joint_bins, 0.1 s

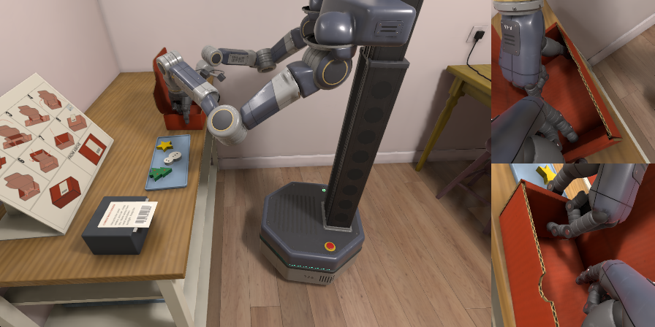R joints 29 56 -69 85 47 -66 -8, 570 -58 773, 14 -11 -98, 65 76 1, 72, tips 15 -13 122, 15 104 124, 6 44 75, -10 40 66, -21 39 60. L joints 20 65 -59 70 67 -89 -35, 542 74 802, -6 26 -96, -26 93 27, 10, tips 15 -30 123, 15 -66 125, 6 -44 70, -10 -41 62, -22 -40 57. Torso joints 450. Base. Camera 177 931 1310, 13 -77 -63, -99 -15 -2

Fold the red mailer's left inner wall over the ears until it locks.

128 128 128 128 128 128 128 153 128 128 128 128 128 128 128 128 128 128 128 128 128 128 128 128 128 128 128 128 128 128 0 128 128 128 128 128 128 128 128 128 128 128 128 128 128 128 128 128 128 128
